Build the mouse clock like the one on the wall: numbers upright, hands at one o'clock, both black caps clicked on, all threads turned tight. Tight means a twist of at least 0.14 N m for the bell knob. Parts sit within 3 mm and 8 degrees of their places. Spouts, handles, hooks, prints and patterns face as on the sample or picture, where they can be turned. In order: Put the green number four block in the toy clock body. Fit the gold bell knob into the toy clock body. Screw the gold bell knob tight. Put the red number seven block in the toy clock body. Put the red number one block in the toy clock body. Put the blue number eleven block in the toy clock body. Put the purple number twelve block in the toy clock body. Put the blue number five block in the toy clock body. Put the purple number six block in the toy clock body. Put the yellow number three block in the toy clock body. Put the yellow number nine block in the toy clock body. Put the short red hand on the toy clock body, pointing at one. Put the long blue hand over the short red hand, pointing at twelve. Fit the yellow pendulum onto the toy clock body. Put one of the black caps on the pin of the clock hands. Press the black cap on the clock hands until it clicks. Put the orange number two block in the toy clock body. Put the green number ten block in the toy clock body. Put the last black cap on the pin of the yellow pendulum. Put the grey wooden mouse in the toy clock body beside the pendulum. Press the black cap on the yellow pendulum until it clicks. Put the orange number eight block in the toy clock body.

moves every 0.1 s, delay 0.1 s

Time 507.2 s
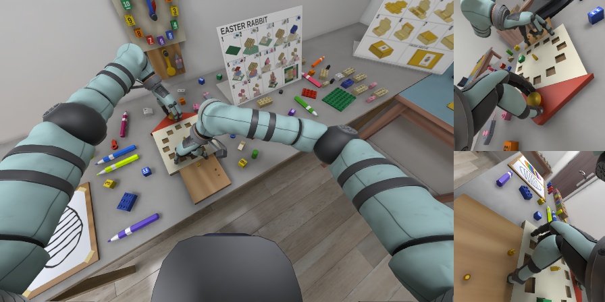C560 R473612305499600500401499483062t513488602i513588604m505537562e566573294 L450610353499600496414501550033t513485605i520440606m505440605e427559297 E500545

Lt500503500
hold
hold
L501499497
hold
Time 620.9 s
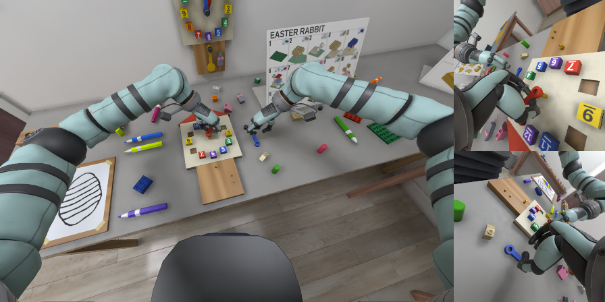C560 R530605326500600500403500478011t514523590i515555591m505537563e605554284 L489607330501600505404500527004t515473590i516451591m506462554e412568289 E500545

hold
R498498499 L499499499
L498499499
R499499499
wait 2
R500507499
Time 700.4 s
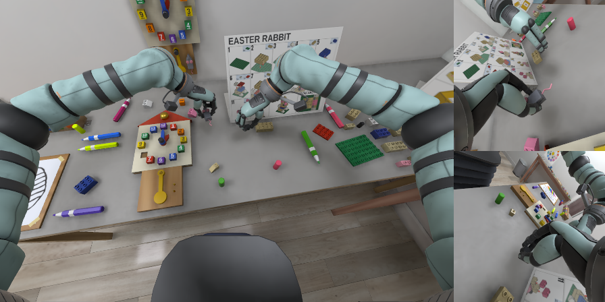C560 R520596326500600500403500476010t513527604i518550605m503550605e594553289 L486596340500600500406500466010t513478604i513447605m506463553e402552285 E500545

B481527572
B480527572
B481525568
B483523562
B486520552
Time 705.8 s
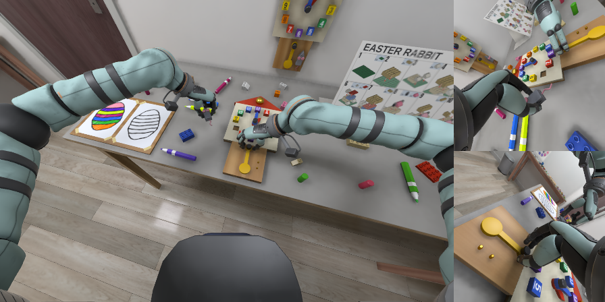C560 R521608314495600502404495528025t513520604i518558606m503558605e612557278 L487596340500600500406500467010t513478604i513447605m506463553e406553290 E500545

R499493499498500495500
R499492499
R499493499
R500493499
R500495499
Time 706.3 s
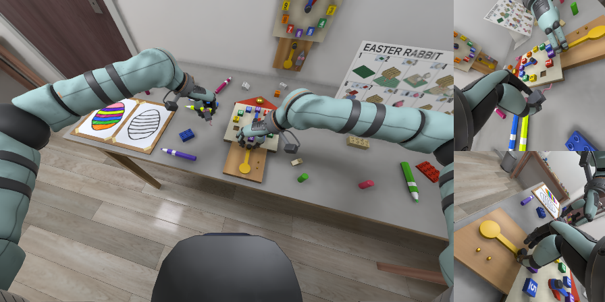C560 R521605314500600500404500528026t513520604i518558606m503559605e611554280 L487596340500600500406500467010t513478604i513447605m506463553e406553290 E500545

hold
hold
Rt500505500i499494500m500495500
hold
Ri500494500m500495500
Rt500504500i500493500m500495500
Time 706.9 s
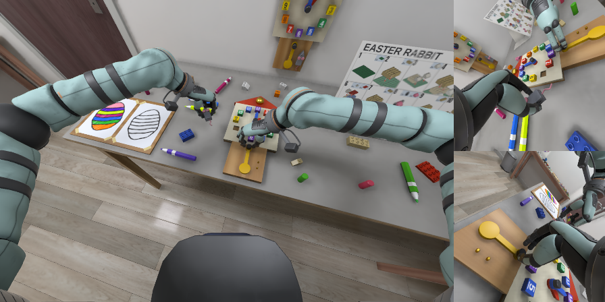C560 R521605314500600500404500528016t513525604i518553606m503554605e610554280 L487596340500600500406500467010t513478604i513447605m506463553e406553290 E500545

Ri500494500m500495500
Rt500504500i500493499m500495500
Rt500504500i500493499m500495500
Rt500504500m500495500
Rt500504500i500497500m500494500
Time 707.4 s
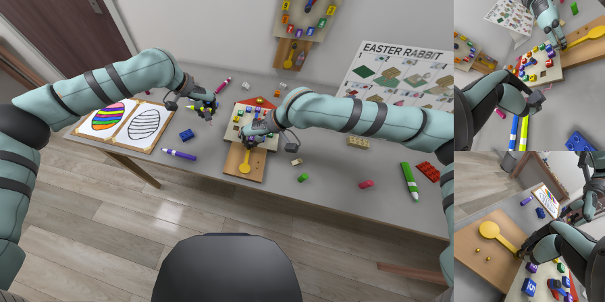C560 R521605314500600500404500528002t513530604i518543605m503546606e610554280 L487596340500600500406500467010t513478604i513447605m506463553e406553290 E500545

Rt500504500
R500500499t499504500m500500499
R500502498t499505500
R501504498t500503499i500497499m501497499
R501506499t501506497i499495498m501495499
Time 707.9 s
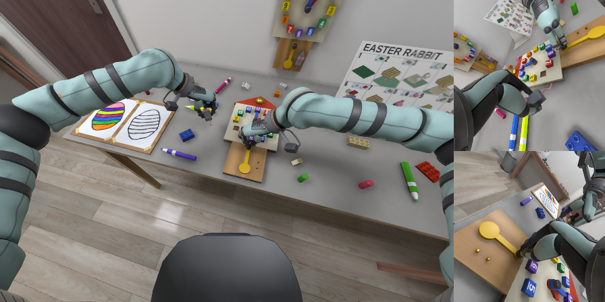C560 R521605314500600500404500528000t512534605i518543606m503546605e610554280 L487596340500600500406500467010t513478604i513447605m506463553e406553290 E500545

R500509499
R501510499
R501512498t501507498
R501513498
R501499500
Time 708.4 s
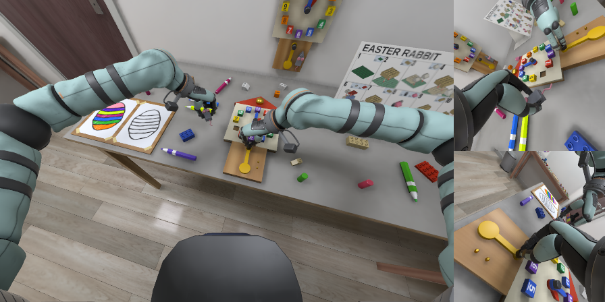C560 R521605315500600501404499528000t513532604i517541605m504544605e610555281 L487596341500600500406500466010t513478604i513447605m506463553e406553291 E500545

R501499499
Lt502488497i501509498
Rt501506498i500495498m500498499
Rt501507498m500498499
Rt502508497i500494498 Li502511496
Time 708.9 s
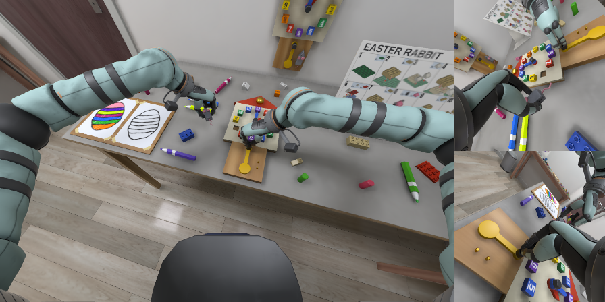C560 R521605314500600500404500528000t512535604i518541605m504541605e610554280 L487596340500600500406500467010t514477604i513446606m506463553e406553290 E500545

R500498499t502509497i499493498m500497499
R500493498t502510496i499492497
R500487498t502511496i499491496m500496498 L500499499
R500484499t502513495
R499485499t503514495i499492496m500496498
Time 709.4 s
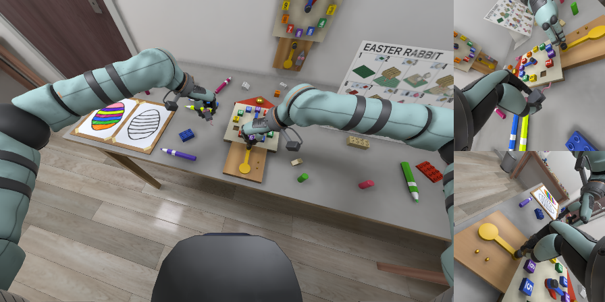C560 R521601314500600500404500528000t511535604i518539604m504540604e611551280 L487596340500600500406500467010t514477604i513446605m506463553e406553290 E500545

R499491499t503515494i499492496
Rt503515494i498490496
Rt503516493i498489495m501495497
Rt503512495i498491496m501496498 Lt500490497
R502498499t502503499i503496499m500499500 L501497497
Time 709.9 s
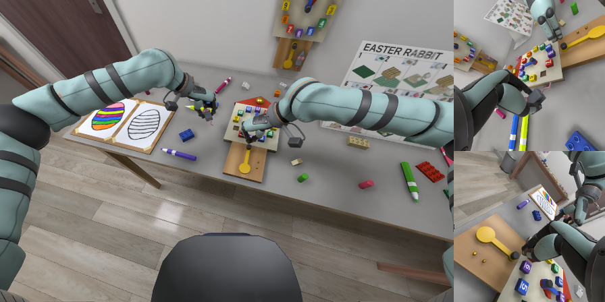C560 R521599314500600500404500528000t511536603i515542605m504541605e611550280 L487596340500600500406500467010t514477604i513446605m506463553e406553290 E500545

R509497502t502500499i503498499m499500500 L506493493500502500500
R518496505 L513490487500505500500
R527495509i500499499 L522490478500508500500
R532494510 L530493470500511500500
R531494510500500499500 L534495466500513500500
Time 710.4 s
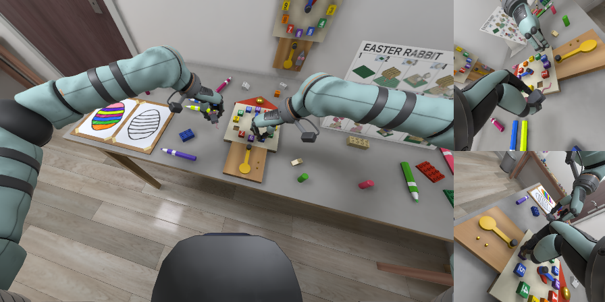C560 R532597318500600500404500528000t511533603i518540605m503541605e617548274 L496593331500600500403500478010t514477604i513446605m506463553e410551292 E500545

R526495508 L535497465500514500500
R518496506i501501500m501500500 L534499465499515500500
R511497503t501502499 L534499466499516500500
R505497501 L535500466500516499500
R501498500 L534503466500515499500
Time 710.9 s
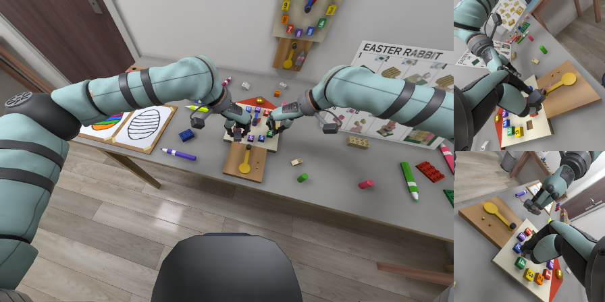C560 R541596321500600500404500528000t511533603i518539605m504541605e620546270 L515593312499600500400499506010t514477604i513446605m506463553e422553297 E500545

L532509467500514500500
L529516470500512500500
Rm500499500 L520522479500510500500
L510525488500507499500
L503520495500504499500
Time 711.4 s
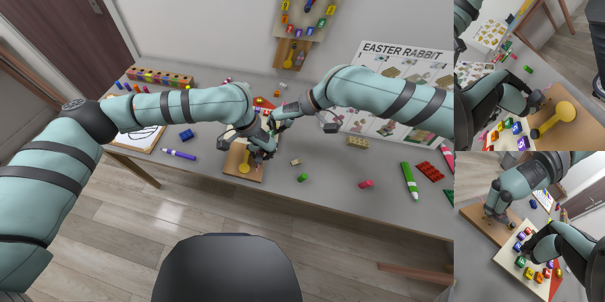C560 R541596321500600500404500528000t511533603i518539605m504540605e620546271 L528603299499600500404499527010t514477604i513446605m506463553e435561298 E500545

L499513498
L499506499
hold
L499498499t499489497i502511497
hold
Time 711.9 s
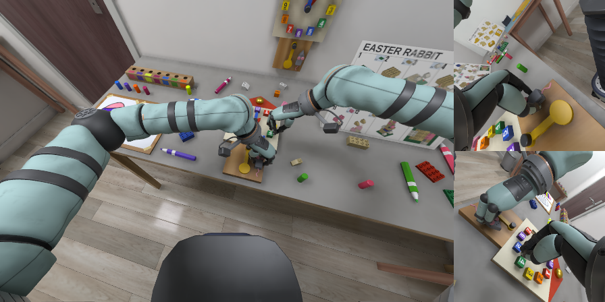C560 R541596321500600500404500528000t511533603i518539605m504540605e620546270 L528607299500600500404499528010t513477604i513446605m506463553e435563297 E500545

hold
L499498499502499502500
L498499499504498504500
L499501498
L499503498
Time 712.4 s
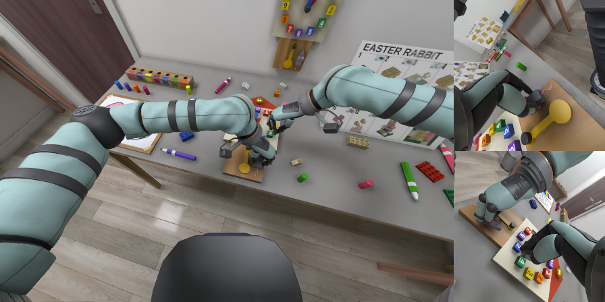C560 R541596321500600500404500528000t511533603i518539605m504540605e620547271 L528607299496600504404495527010t512477604i514446605m506463553e436562298 E500545

L499504499
L499503499
L499502499t502490497i501511497
Ri500502500 L499502499
hold
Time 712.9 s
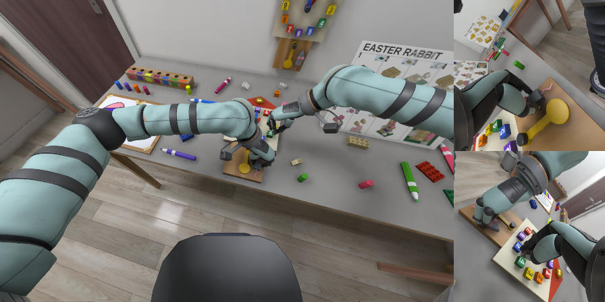C560 R541596321500600500404500528000t511533603i518539605m504540605e620547270 L528610299496600504404495527010t513477604i513446605m506463553e436563297 E500545

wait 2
Lt501495499i501505499
L499498499t500501500i500499500
hold
Lt500502500i500499500
Lt500502500i500498500
Lt500503500i500497500
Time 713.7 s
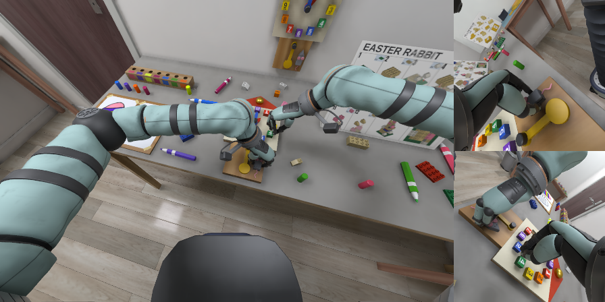C560 R541596321500600500404500528000t511533603i518540605m504540605e620546270 L528610299496600504404495527013t512479604i513444606m506463553e436563297 E500545

Lt500505500i500494499m500501504
Lt500503501i500495500m500501506
L499498499m500501506
Lm500500505
hold
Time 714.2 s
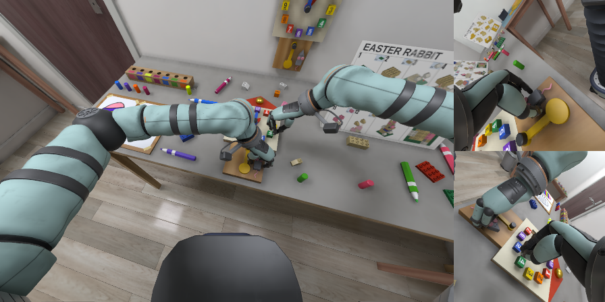C560 R541596321500600500404500528000t511533603i518540605m504540605e620547270 L528609299496600504404495527020t512483605i513438606m506464559e436563297 E500545

Lm500499502
hold
Lm500500501
Rt501501500i501504501 L499498499
Rt500493502i502515504m500496494
Rt499476503i499533503m501490479
Rt498466501i496544499m502494465
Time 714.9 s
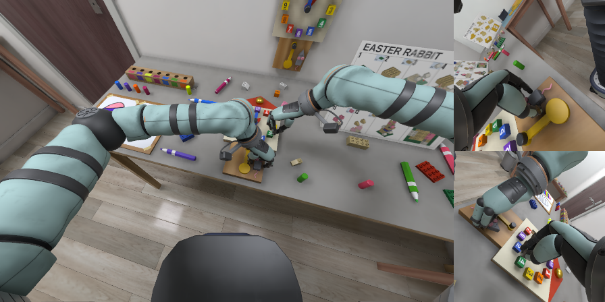C560 R541596321500600500404500528000t512530604i519547607m504538601e620547270 L528609299496600504404495527020t512483605i513438606m506464562e436563297 E500545

Rt501465498i496533497m501500468
Ri497519496
Ri498512496
Rt501494498i498508497m500502497
Rt500497499
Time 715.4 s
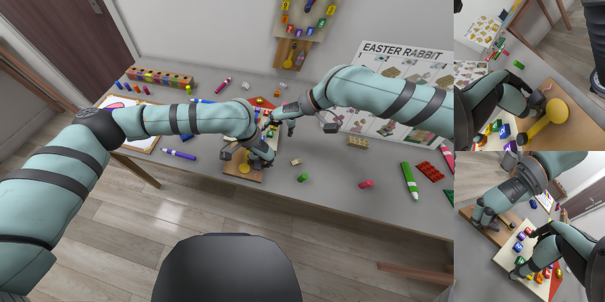C560 R541596321500600500404500528056t512491603i515584606m505535565e620547270 L528609299496600504404495527020t512483605i513438606m506464562e436563297 E500545

Rm500502498
Rm500501499
Rt500506501i499498500 L499498499
R501494507500505500500t500513502i499493501 L499491499
R504490517500511500500t500517501i499489500 L499482499499500499500
R508490530501518500500t500515501i500493499 L499476500498500498500
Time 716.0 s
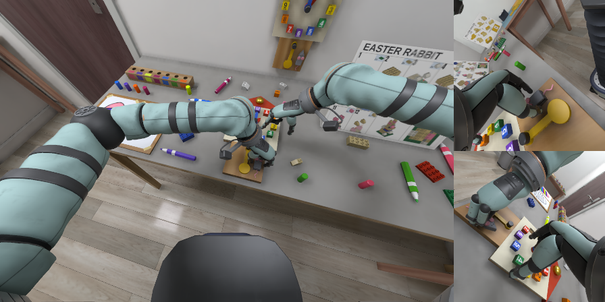C560 R542594325500600500407500536044t512500604i512577607m505537563e619546271 L528606299497600503404496527020t512483605i513438606m506464562e435561298 E500545

R511493542501526500500t500512500 L499473499498500497500
R512495548500531500500t500512500i500495499 L499476499
R512497548501534500500t500510500i500489500 L498483499499500499500
R512498548501536500500t500502500i500488500 L499490499
R512497548501536500500t500502500i500495500
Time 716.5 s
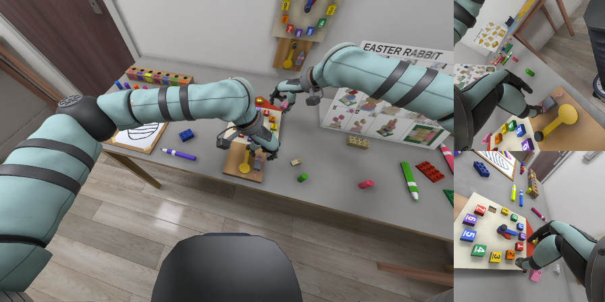C560 R549593350500600499441501581022t512516605i513564606m505537563e613544278 L528596299499600501404499527020t512483605i513438606m506464562e434556299 E500545

R512498547502535499500t501500500i500498500
R512499547502535499500t501509498i501491498m500500499
R512500549501535499500t500502500i500498500m500500499e462500526
R512503549501534499500t501508499i501492499e454502527
R511509543502530499500t500498501i500503501m500500501e452507524
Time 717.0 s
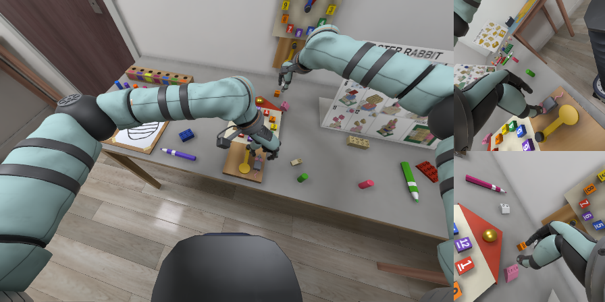C560 R557594377499600499502501600014t513521604i513558605m505537562e596544291 L528596299499600501404499527020t512483605i513438606m506464562e434556298 E500545

R508516533502524499500m500500501
R505518519501516499500i499504500
R502516506501508499500
R500509500501503499500
hold
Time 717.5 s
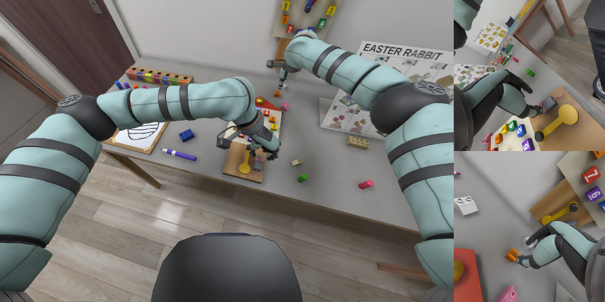C560 R560602387500600499528501596017t513519605i513560605m505537563e582549296 L528596299500600501404499527020t512483605i513438606m506464562e434556298 E500545

R500499498
hold
hold
R499498498
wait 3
R499497497
hold
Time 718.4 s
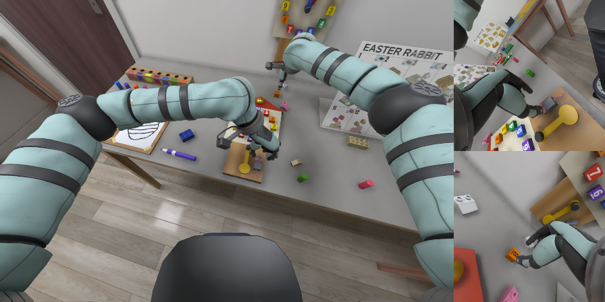C560 R559603387500600500528500596017t513519605i513560605m505537563e582549296 L528596299500600501404499527020t512483605i513438606m506464562e434556298 E500545

hold
hold
R499505498
R499512498
R499516498501501500500
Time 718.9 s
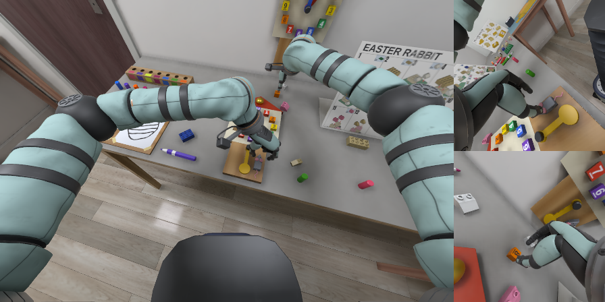C560 R559605387500600500528500596017t513519605i513560605m505537563e582550296 L528596299500600501404499527020t512483605i513438606m506464562e434556298 E500545

R500516497
R500514497
R499509498t500504500i500498501
R499505498t500507500i500496501
R500502498i500495500
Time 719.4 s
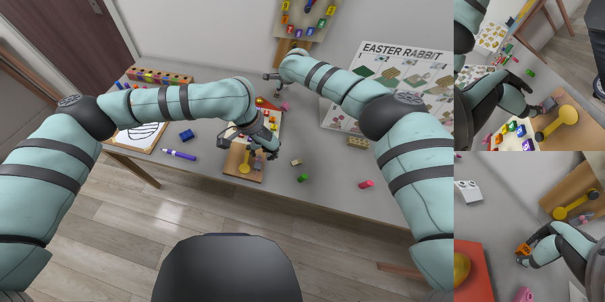C560 R559613387500600500529500596014t513522605i513559606m505537563e580554296 L528596299500600501404499527020t512483605i513438606m506464562e434556298 E500545

R500500498t500506500i500493500
Rt500505500i501493500
Rt500502499i500496499
Rt500507497i501493497m500500498
Rt501511496i502490496m500500497
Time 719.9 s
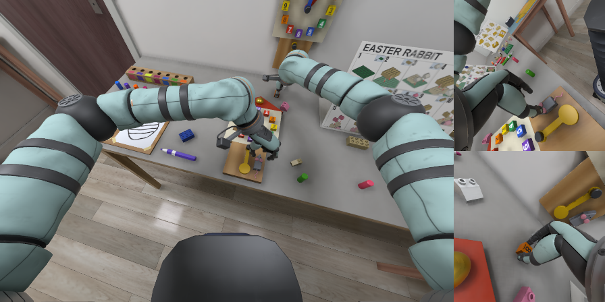C560 R559613387500600500529500596008t513525605i513555606m505537562e580555296 L528596299500600501404499527020t512483605i513438606m506464562e434556298 E500545

hold
R499496498m500500497 L498497499
R499485498i501491498m500500497 L490493499
R499472496500498500500t501509498 L481490499
R493460490501490501500m500500497 L466490499
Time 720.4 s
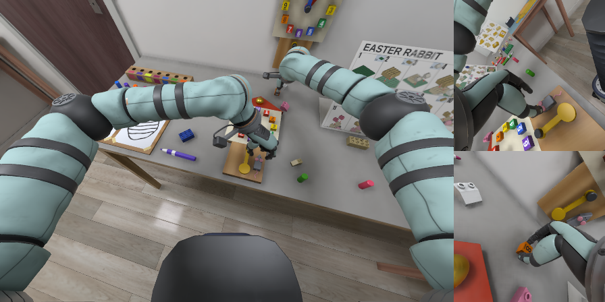C560 R559608387500600500528500596007t513526604i514555606m505537557e582552295 L524594299500600501404500527020t512483605i513438606m506464562e430555298 E500545

R485454483502482501500e526478493 L454493499499501500500
R475463472503474501500 L447495498
R467477463504469501500m500500498 L444498499499500500500
R464488459505467501500 L444499499
R463495459505466501500 L447500499
